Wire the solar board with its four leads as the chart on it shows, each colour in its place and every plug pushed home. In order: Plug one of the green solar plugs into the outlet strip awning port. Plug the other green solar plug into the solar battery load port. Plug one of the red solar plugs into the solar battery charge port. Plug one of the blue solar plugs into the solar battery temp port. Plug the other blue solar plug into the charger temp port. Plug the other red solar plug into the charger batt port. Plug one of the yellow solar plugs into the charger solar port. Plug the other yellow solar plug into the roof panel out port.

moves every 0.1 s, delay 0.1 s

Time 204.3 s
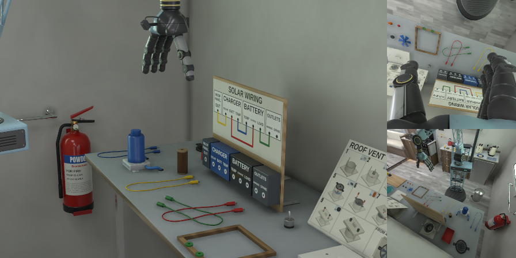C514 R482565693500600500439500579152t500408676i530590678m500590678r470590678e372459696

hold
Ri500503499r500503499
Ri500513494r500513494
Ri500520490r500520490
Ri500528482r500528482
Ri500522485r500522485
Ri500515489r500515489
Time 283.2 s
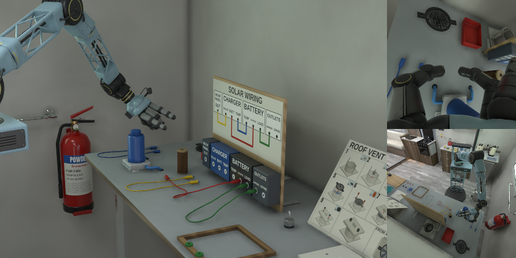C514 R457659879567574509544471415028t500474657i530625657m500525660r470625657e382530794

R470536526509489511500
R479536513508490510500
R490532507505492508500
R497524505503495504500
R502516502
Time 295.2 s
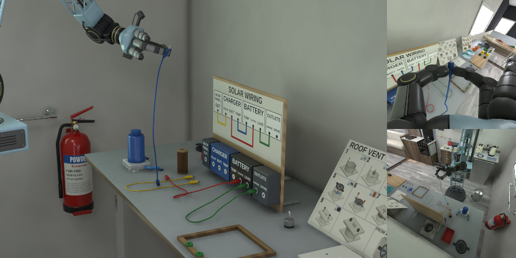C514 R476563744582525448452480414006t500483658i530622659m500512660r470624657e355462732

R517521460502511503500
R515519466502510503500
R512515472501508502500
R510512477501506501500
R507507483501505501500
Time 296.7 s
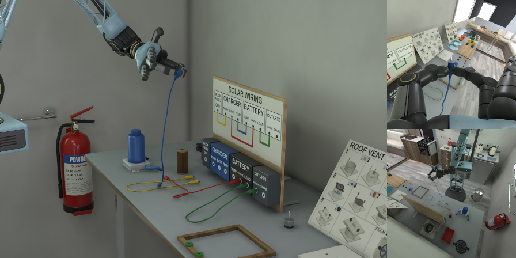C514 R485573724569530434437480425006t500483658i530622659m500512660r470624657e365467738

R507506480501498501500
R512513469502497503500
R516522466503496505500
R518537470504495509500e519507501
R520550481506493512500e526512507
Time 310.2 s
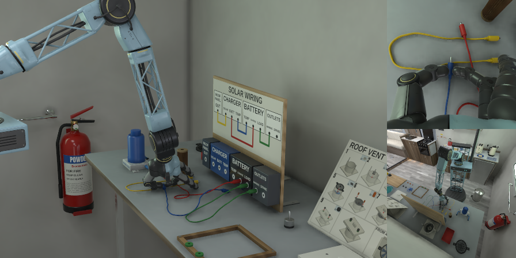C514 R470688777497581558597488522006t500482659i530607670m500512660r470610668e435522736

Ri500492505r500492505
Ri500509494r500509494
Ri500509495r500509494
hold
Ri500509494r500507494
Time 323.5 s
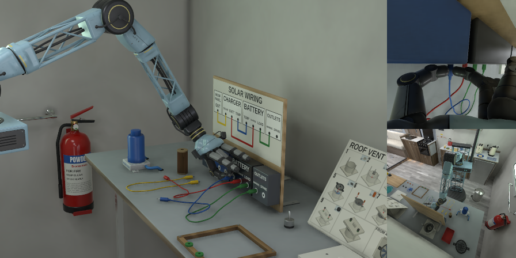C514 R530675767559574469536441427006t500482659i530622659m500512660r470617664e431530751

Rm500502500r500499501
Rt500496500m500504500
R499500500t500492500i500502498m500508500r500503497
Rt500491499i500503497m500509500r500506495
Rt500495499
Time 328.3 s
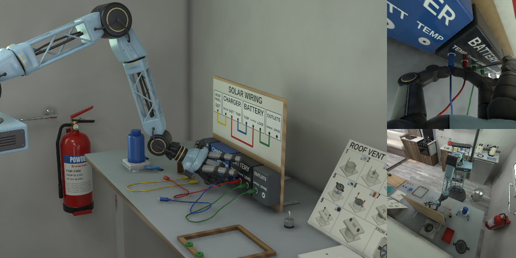C514 R528677764587550495533436431000t500486656i530613666m500509658r470614666e429534757

Ri500492505r500492505
Ri500493504m500483491r500494504
R505498502t500505498i500502499m500490494r500502499
R503498501t500496501i500506496m500503499r500512491
R501498500t500490503i500517488m500513501r500517487
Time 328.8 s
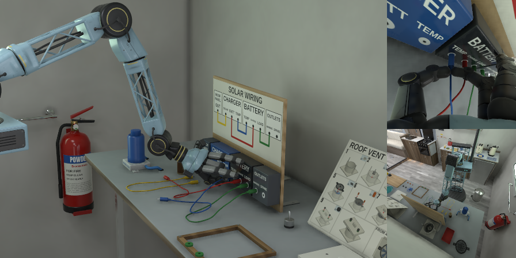C514 R527677764587550495533436431000t500486656i530607671m500509658r470607671e429534757

R500499500t500489503m500515502r500516488
Rt500489503i500513490
Rt500494501m500505501
Rt500498500
hold
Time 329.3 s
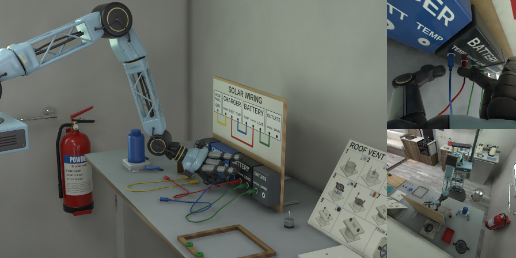C514 R528677764587549495533436431025t500474658i530623658m500523660r470625657e429534757

Rt500501500
hold
R499498500
R493493503
R486486506501499500500
R475482505501496500500
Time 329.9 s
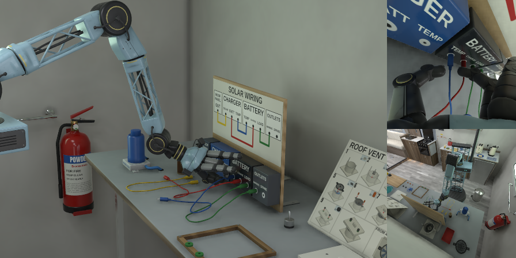C514 R525674765587550496533436430025t500475658i530623658m500523660r470625657e428531757

R469481501502492500500
R471486497503487501500
R477491494504482501500
R482495493505479502500
R483496493505478502500
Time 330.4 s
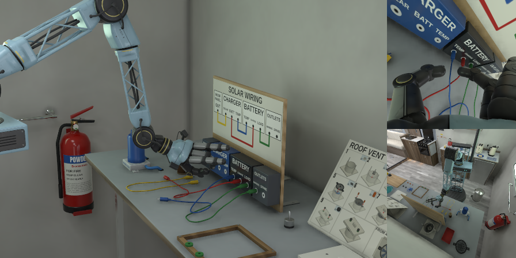C514 R512668764584550519550440437025t500475658i530623658m500523660r470625657e429519746

R484495493505478503500
R484496492505477503500
R487497491505477504500
R489497492504477504500e515496453
R490498492503476505500e512497457
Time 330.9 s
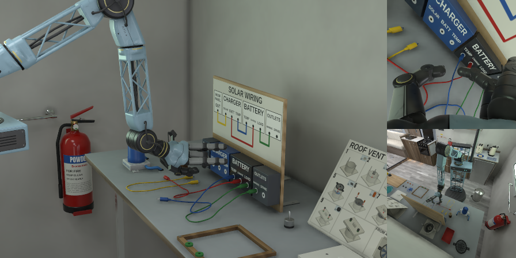C514 R504665762568552551573447457024t500475658i530623658m500523660r470625657e437515724

R492498492503476505500
R494499490502477505500
R495499490502478505500e507503475
R496499491501477506500e504506498
R497500491499476506500e503510514
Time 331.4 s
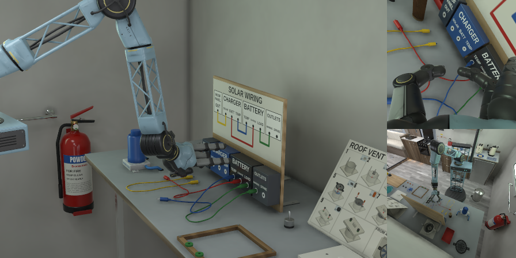C514 R500664758539555574588454488024t500475658i530623658m500523660r470625657e440515711

R499501490498474506500e504517525
R500502489497471507500e507525526
R500502489496468507500e510528518
R499503489495467506500
R497504488493468506500
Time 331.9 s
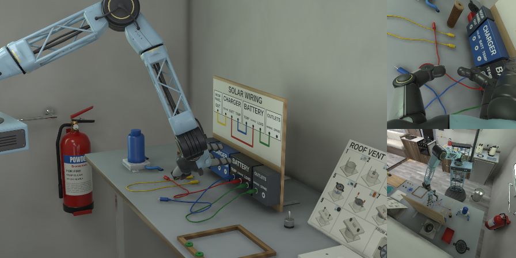C514 R498665753493561579586464536024t500475658i530623658m500523660r470625657e444526721

R495504490492468504500
R493504493491468503500
R491506495491468501500
R488507495490468500500e497524533
R485508497490468498500
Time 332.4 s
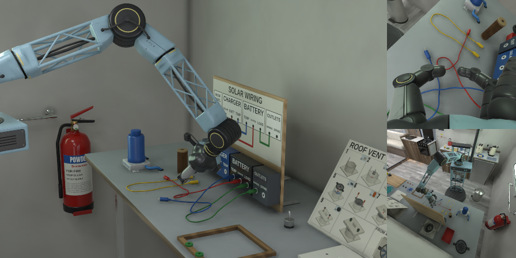C514 R493668748453571552554476581024t500475658i530623658m500523660r470625657e445538731

R483509499490469496500
R482511498491470495500
R483513498492473495500
R485516500494478496500
R487516500496485497500
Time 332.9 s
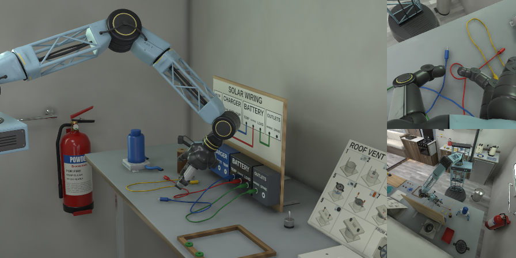C514 R484674746442580516508486599024t500475658i530623658m500523660r470625657e439542748

R491515499497491498500
R494512499
R496508501
R498505500
hold
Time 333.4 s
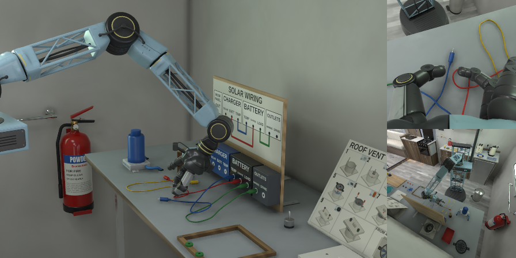C514 R481680746442581510500489599024t500475658i530623658m500523660r470625657e437545752

hold
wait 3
R500500501
hold
hold
hold
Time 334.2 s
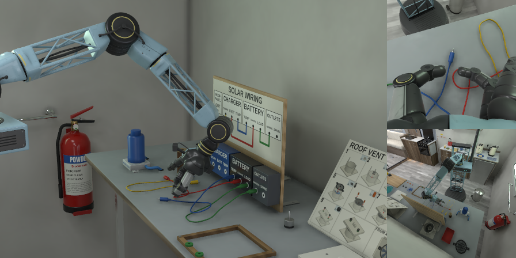C514 R481680746442581510500489599024t500475658i530623658m500523660r470625657e437545752

R496502501
R492505502
R488509503
R487511503
R487512502
R489512502
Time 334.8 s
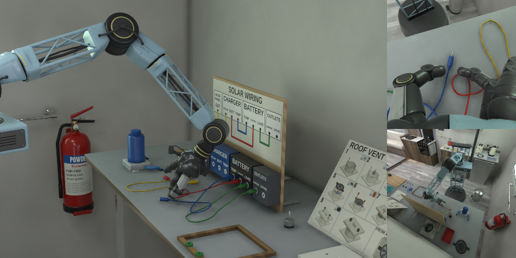C514 R476684747442581510500489599024t500475658i530623658m500523660r470625657e436545754

R492511502e500501500
R494509501e501501499
R496505500
R497504501
hold
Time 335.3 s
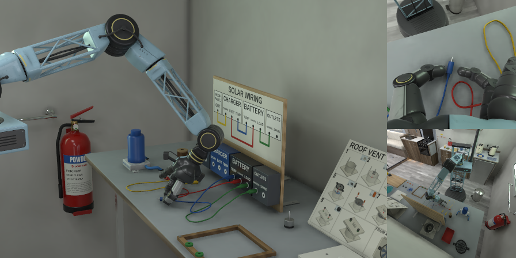C514 R473688748442581510500489599024t500475658i530623658m500523660r470625657e436546754

hold
hold
Rt500501500m500498500
Rt500505500m500495500
hold
Rm500495500
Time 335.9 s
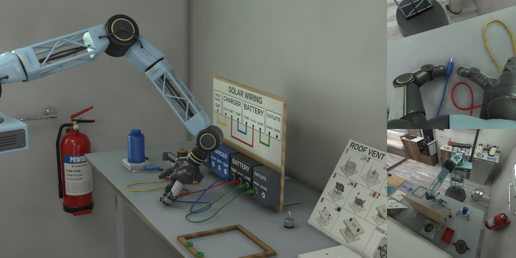C514 R472689748442581510500489599020t500477658i530623658m500520660r470625657e436546755

Rt500503500m500495500
Rt500503500m500495500
Rt500503500m500495500
Rt500504500m500495500
Rt500504500m500495500
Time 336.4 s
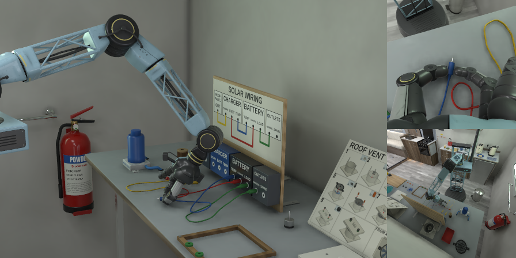C514 R472689748442581510500489599008t500482658i530623658m500513660r470625657e436546755

Rt500500499m500499499
Rt500502497i500499500m500494496r500498502
Rt500506496i500496503m500489493r500494505
Rt500508495i500492506m500486491r500493506
Rt500507496i500493506m500488493r500492506
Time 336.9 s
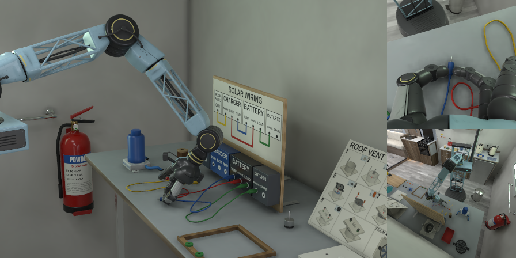C514 R472689748442581510500489599007t500482658i530618663m500512660r470621660e436546755

Rt500505498i500494504m500492496r500492506
Rt500504498i500497502m500493497r500492506
Rt500505498m500492496r500492505
Rt500506497i500495503m500490495r500492505
Rt500507496m500489493r500492505
